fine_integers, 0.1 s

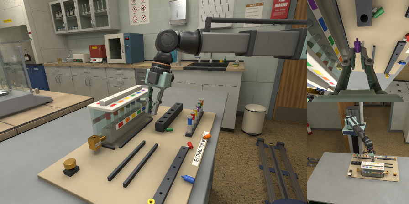R 710 420 983, 15 23 -96, -99 5 -14, 12. Base. Camera 457 888 1193, 44 -84 -32, -89 -45 -3
70990,42009,98251,-19920,20610,958,1176,0,0,0

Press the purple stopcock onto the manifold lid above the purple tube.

73987,39501,104158,-15058,19003,2917,0,-2,-16,0
